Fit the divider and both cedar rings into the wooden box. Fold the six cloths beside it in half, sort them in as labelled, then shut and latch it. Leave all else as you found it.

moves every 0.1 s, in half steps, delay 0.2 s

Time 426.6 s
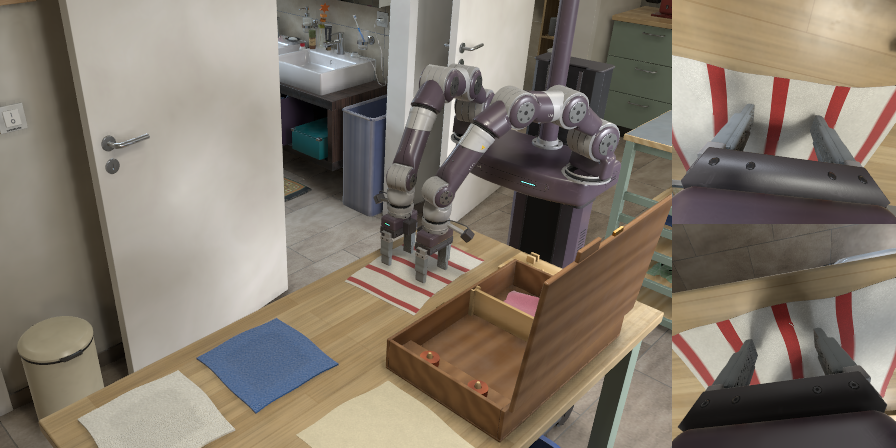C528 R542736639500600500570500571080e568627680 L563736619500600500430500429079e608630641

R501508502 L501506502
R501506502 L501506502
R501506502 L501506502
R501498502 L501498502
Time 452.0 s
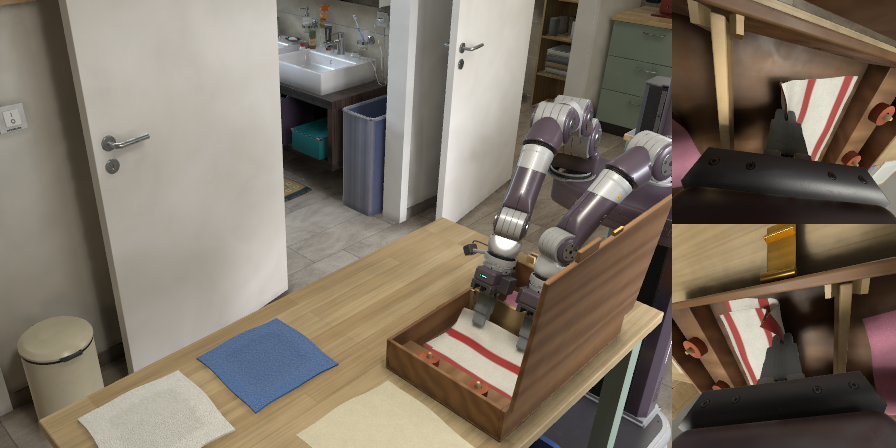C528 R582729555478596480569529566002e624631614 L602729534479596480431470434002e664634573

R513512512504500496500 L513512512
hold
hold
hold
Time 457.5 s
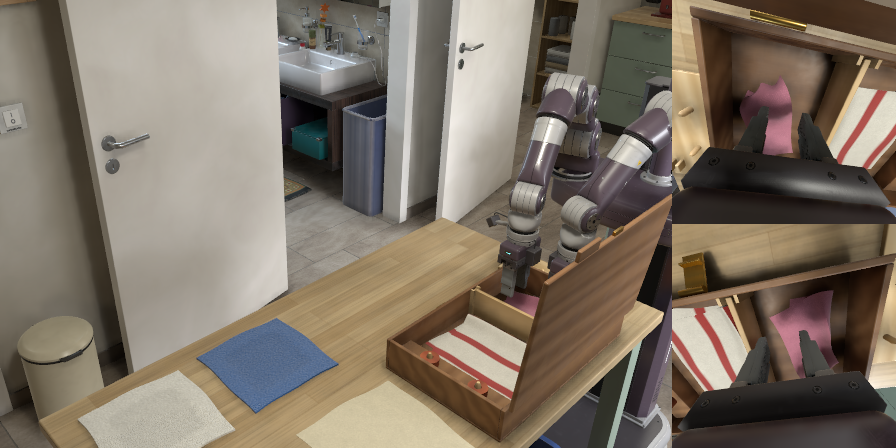C528 R603719574500600500572500569043e630616620 L627719558500600500428500431042e674615581

R504534498501478502495 L501534502500478500500
R504542498500474500500 L500542500500474500500
R501540497500472500500 L500542500500474500496
R502540499500472500500 L500542500500474500500
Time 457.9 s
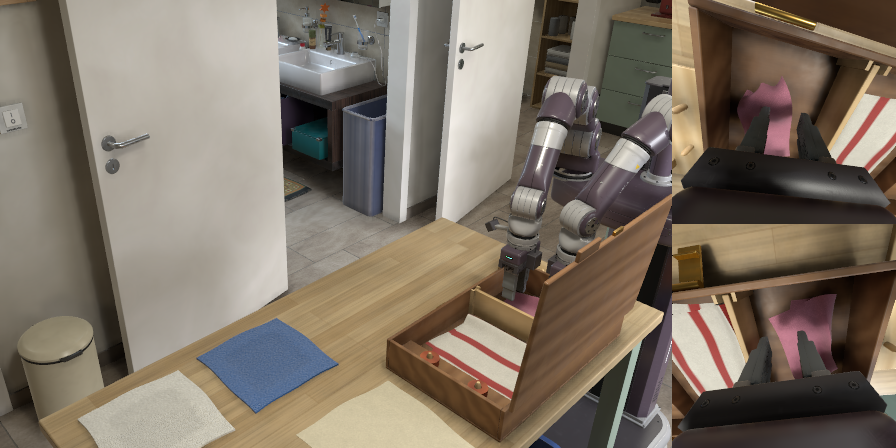C528 R604725574500600500563500578038e630619618 L627725558500600500437500422039e671618580

R504538500500476500500 L503538501501474502500
R504524500498486501500 L503522501501484502500
R503508501498494501497
R503498501500498500497
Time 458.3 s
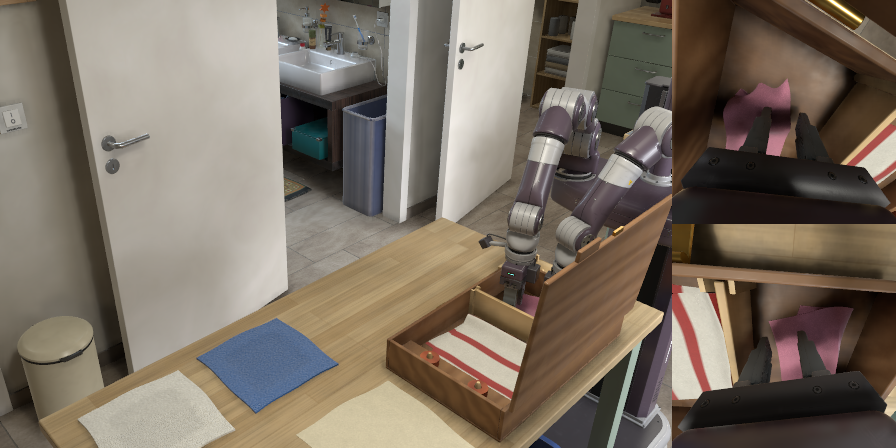C528 R604732574500600501550499587038e628624616 L627732558500600500451500413035e669623578

R501496502500500500500 L501498502
hold
hold
hold
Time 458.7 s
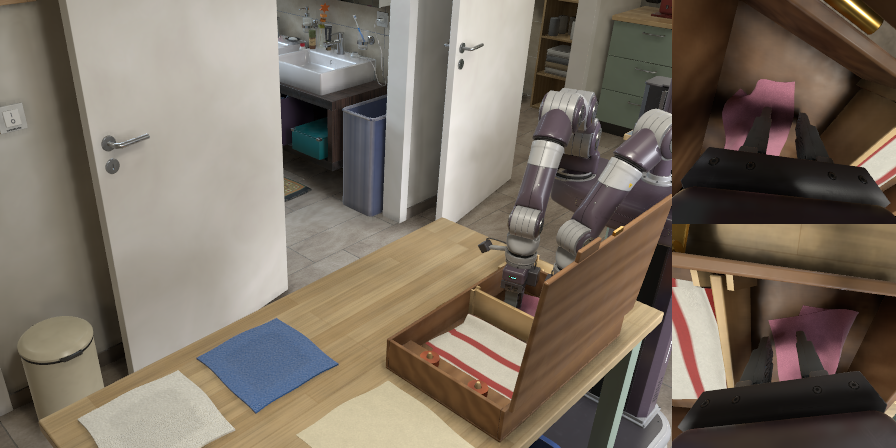C528 R604733573500600500548500587035e628625616 L627733558500600501451500413035e669624578

R503500501 L501500502
R503504501 L501504502
R501506502 L501506502
R501506502 L503508501
R501506502 L503508501
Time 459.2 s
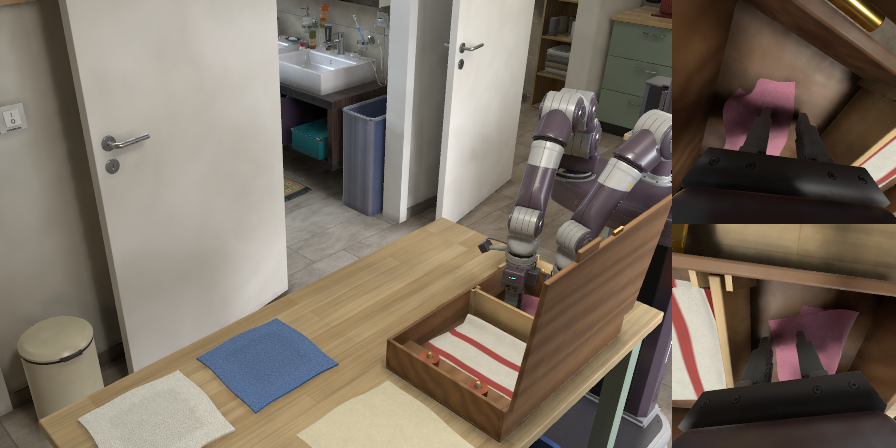C528 R604733573500600500549500587035e628625615 L627733558500600501451500413035e669624578

R503508501 L503506501
R503508501 L501506502
R501506502 L501508502
R501498502 L501498502
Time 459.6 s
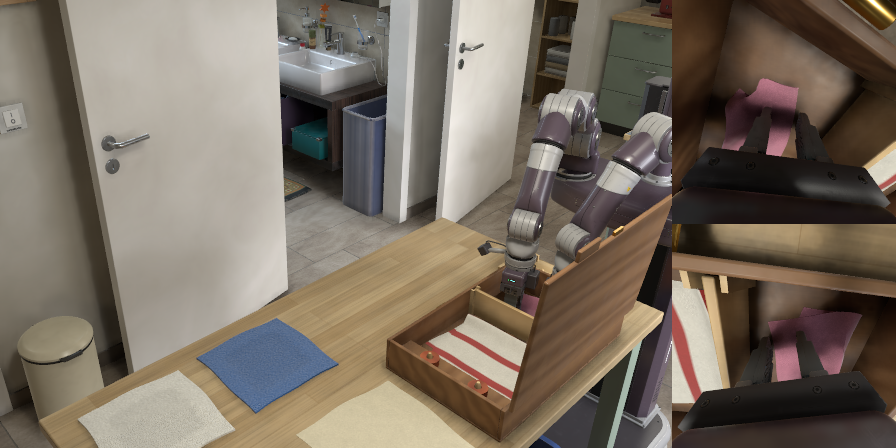C528 R604735573500600500549500587035e628626615 L627735558500600501451500413035e668625578

hold
R500496500
hold
hold
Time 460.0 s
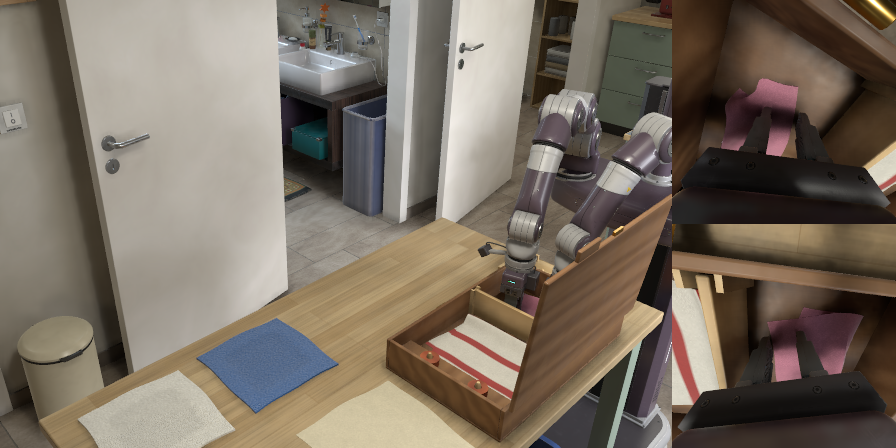C528 R604736574500600500549500587035e628626615 L627735558500600501451501413036e668625578

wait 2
R501500502 L501500502
R501502502 L503502501
R501504502
R500504500
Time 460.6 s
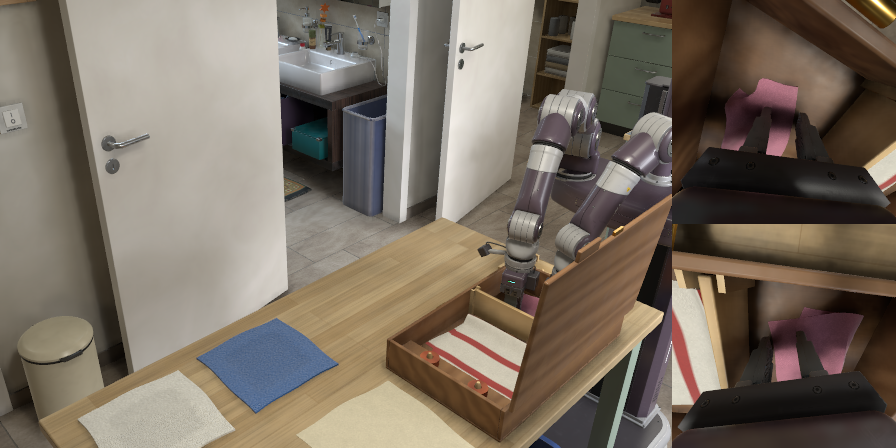C528 R604736573500600500549500587035e628627615 L627735558500600501451500413035e668625578

R501504502 L501502502
R501504502500500500493 L501504502498500501493
hold
hold
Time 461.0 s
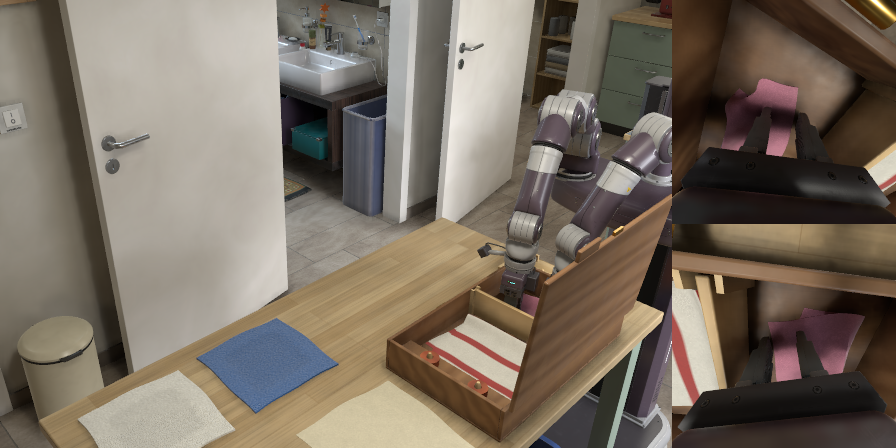C528 R604736573500600500549500587034e628627615 L627735558500600501451500413035e668625578

hold
R500502500498500501493 L500502500500498500492
hold
R500504500500500500492 L502502499499500498492
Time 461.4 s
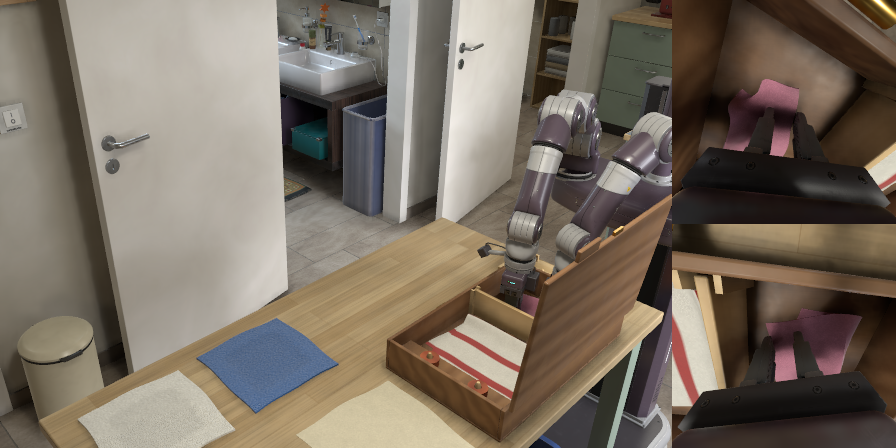C528 R604736574500600501549499587021e628627615 L627735558499600500451500413022e668625578

hold
R500502500498500501495 L501504502500500500494
hold
R501504502500500500497 L502502499
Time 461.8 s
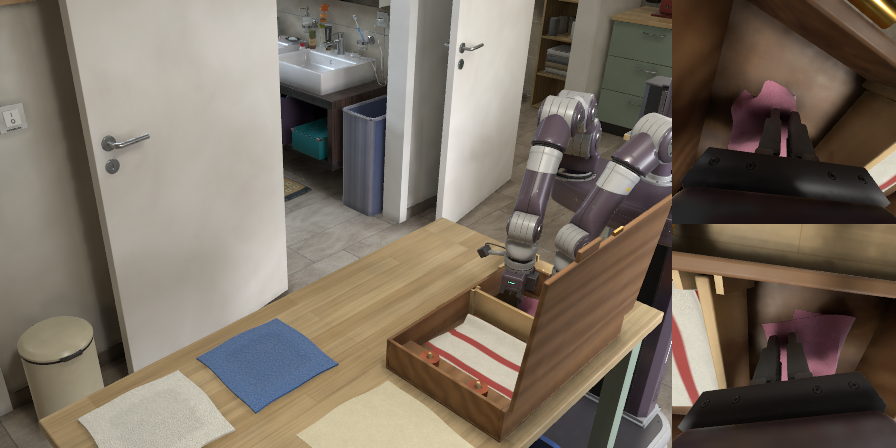C528 R604736573500600500548500587008e628627615 L627735558500600500452500413006e668626578

hold
R500498500500500500508 L501500502
hold
hold
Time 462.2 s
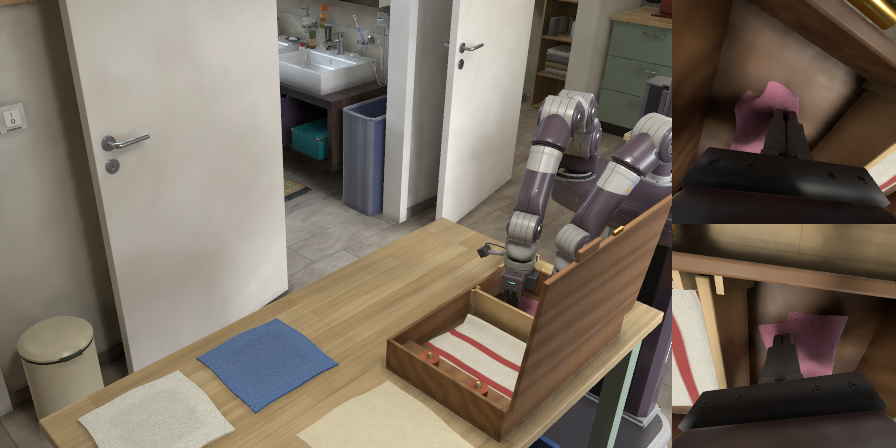C528 R604736573500600500548500587001e628627615 L627735558500600501452501412006e668625578

hold
hold
hold
hold
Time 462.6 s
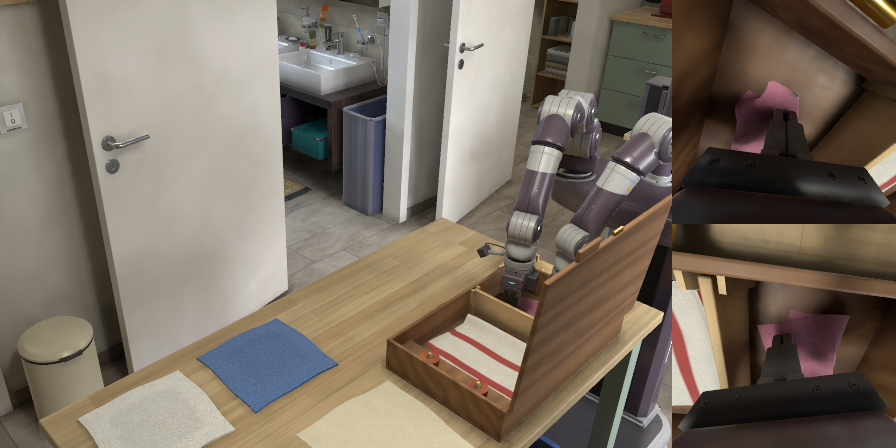C528 R604736573500600500548500587007e628627615 L627735558500600501452501412006e668625578

R502476504500500500512 L500476500500500500513
R502454504500502500516 L501452502500502500519
R503448501498508501500 L509440509500510500500
R504458503500514500505 L517444516500520500506
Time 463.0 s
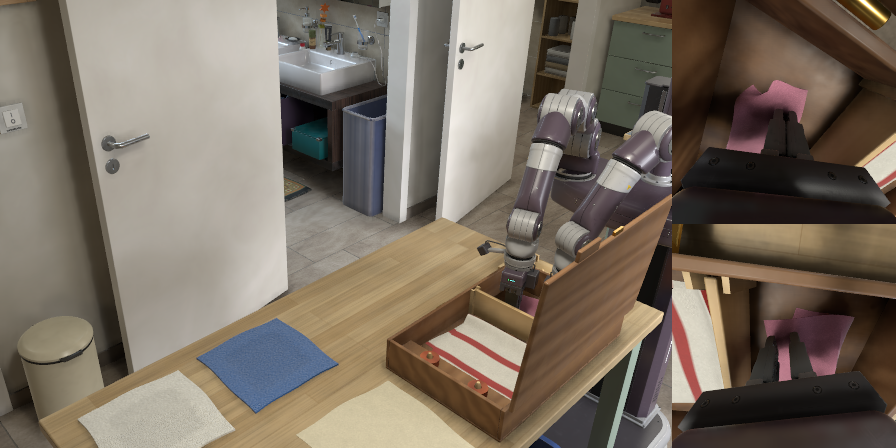C528 R604731573500600500549500587023e628624616 L627731558500600501451501413025e670622579

R503464501500518500500 L518448518500526500500
R501466502500520500505 L518448518500528500506
R500466500500520500500 L516448519499528498500
R500468500500520500500 L516450519499526498504
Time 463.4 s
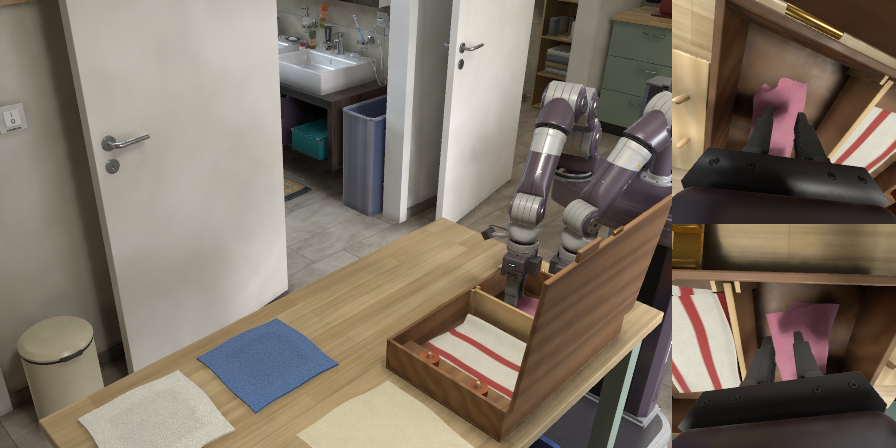C528 R604723573500600499559501581033e630618619 L630719561500600501437500422037e675613582

R500478500500524500500 L519464520500516500500
R502490499500530500500 L522476520500506500503
R501498497500532500500 L520484521
R501498497500534500503 L520484521500500500504
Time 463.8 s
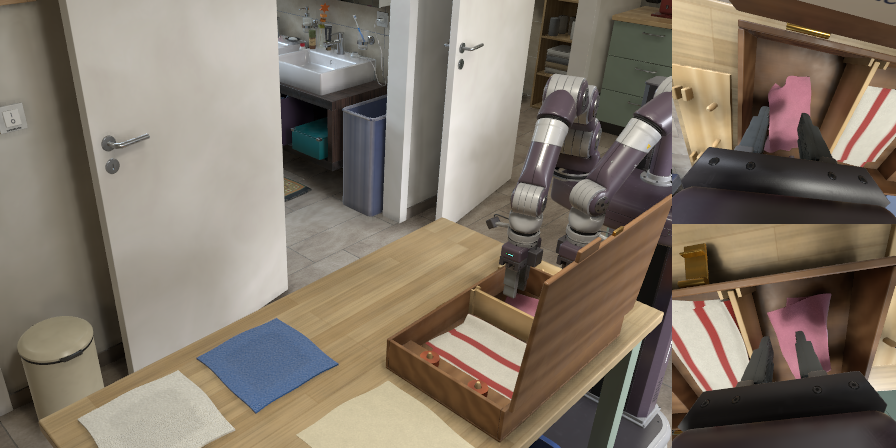C528 R604719573500600500573501569033e631616620 L634711565500600500428500431044e680606586

R499498498500534500500 L522484520
R500496500499534498503 L522484522500500500503
R502496499499532498500 L521484523
R501498497500532500500 L520484521502500499503
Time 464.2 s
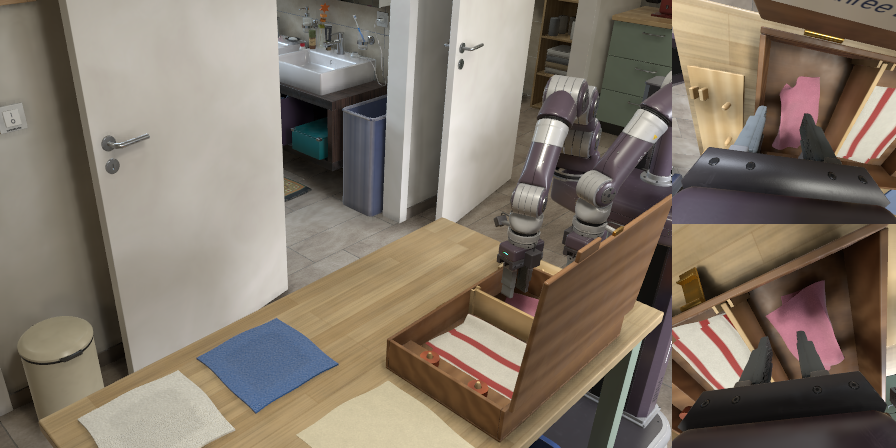C528 R604719572500600500589500546037e630617620 L638708570499600500428499431051e684602589

R501498497500534500500 L520484521
R501498497500534500500 L520484521500500500504
R501498497500532500500 L522484520
R500498500500532500504 L522482522499500498503
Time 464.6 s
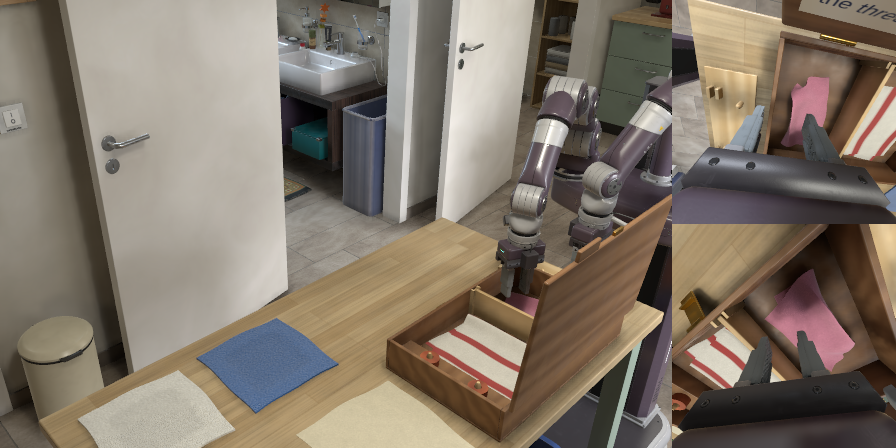C528 R603719571500600500597500525037e630617619 L642705573499600500428500431058e688599592

R500496500500534500500 L521482523
R499496498500534500500 L520484521502500499504
R501498497500532500500 L520486521
R501498497498532501500 L520484521500500500503
